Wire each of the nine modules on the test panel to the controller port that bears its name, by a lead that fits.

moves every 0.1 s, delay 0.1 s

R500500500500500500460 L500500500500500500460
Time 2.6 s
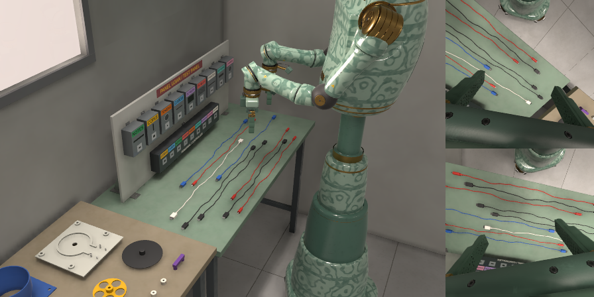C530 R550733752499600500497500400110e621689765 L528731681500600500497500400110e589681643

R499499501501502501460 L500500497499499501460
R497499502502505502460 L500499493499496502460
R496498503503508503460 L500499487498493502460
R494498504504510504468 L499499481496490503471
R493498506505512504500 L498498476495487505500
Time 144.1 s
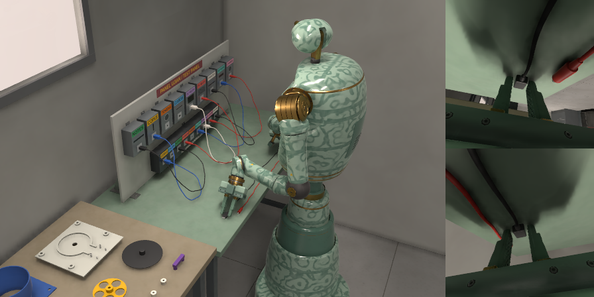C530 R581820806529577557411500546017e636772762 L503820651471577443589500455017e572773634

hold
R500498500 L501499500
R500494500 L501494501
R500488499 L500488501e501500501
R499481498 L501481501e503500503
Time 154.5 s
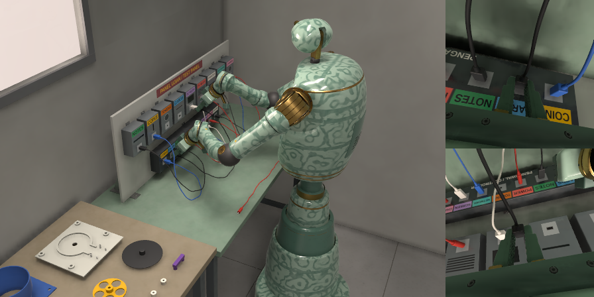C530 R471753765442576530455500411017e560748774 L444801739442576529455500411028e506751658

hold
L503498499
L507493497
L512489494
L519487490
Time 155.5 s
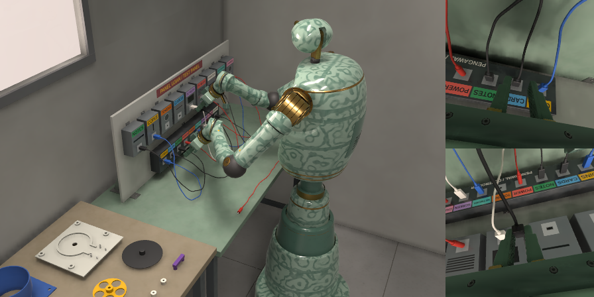C530 R471753764442576530455501411017e559748774 L464794729442576529455500411028e514758642

R489503483500499500500 L542500478e520510476
R486505481 L540500480e520509479
R483506481 L536500483e518508482
R482506485 L531500485e516506485
R483507492 L525500488
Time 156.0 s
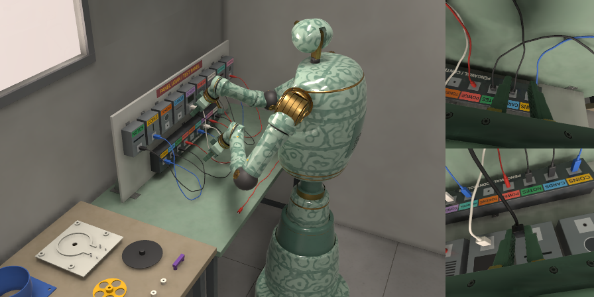C530 R463756755443576530455501411017e554743768 L485793718442576529455500411028e523762631

R486506498500499501500 L520499491
R491504502 L514500493
R495503503 L509500496
R497501502 L504500498
hold
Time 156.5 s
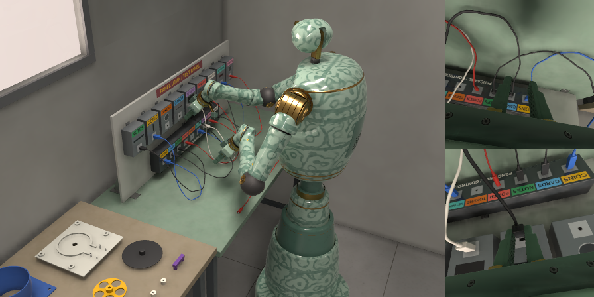C530 R457758755442576529456501410017e552740768 L493793714442576529455500411028e527763628

hold
hold
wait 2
L499499500
hold
hold
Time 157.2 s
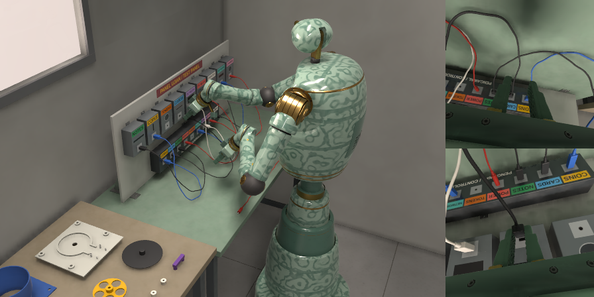C530 R457758755442576529456501410017e552740768 L493793714442576529455500410028e527763628

R497498502500501498500
R494498504499501497500
R494498504
R495499503
R496499502
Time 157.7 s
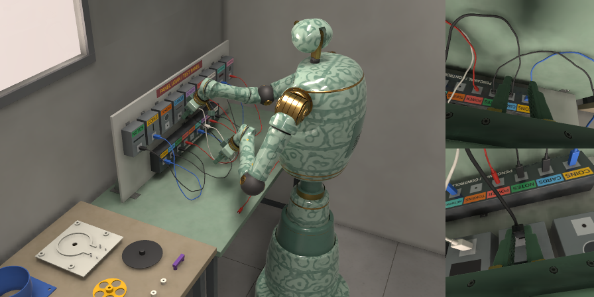C530 R454758756444578529455501411017e549736768 L493793714442577529455500410028e527763628

R496499502
hold
hold
hold
R495500503
R493500504
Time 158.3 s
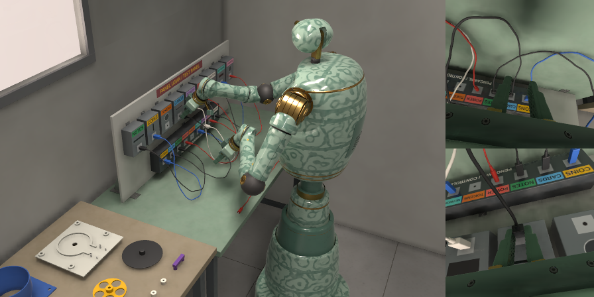C530 R454758757444578529455501411017e549735767 L493793714442576529455500410028e527763628

R492500505
R491500506
hold
R494500504
hold
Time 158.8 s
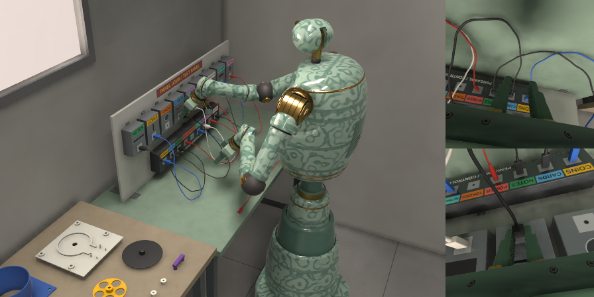C530 R452758757445579528456501410017e548733767 L493793714442576529455500410028e527763628

hold
R498500502
R502500500
hold
R502500500
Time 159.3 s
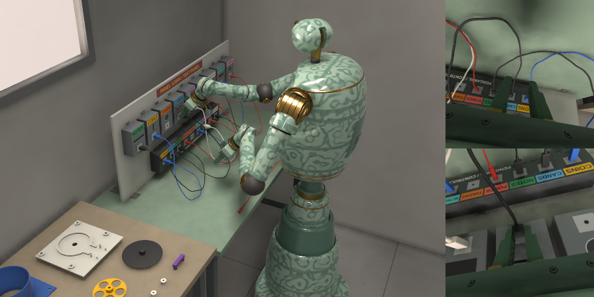C530 R452758757444578529455501411016e548734767 L493793714442577529455500410028e527763628

hold
hold
R502500500500500500511
hold
hold
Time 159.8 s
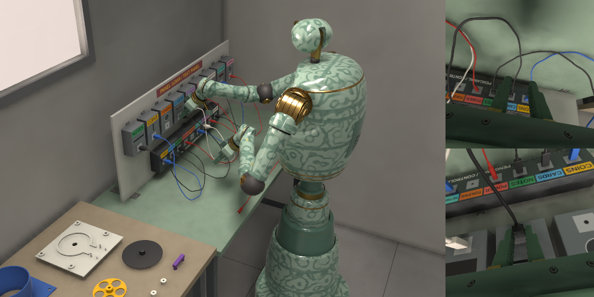C530 R452758757443577529455501410027e549735768 L493793714442577529455500410028e527763628

hold
R501498499 L500500500500500500493
R505494497 L501501497500497500500
R510489494 L502501493500494500500
R519486490 L503501489500491500500
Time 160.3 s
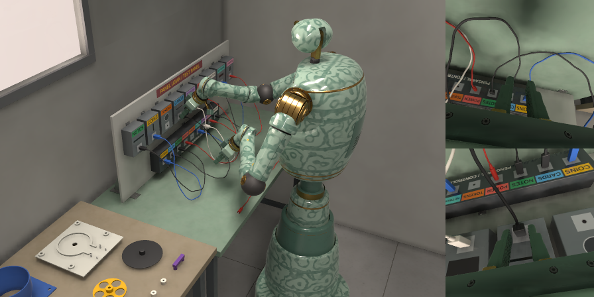C530 R455755756444577529456501410027e549736767 L493793713441577526459500409021e529764628

R528487486e510516496 L503503486500488500500
R535494486e515522495 L503503483500486500500
R538503489500500499493e520528493 L504503482500484500500
R542511497e527532497 L505504482500484500500
R547516505500502500500e533534501 L504504481500484500500
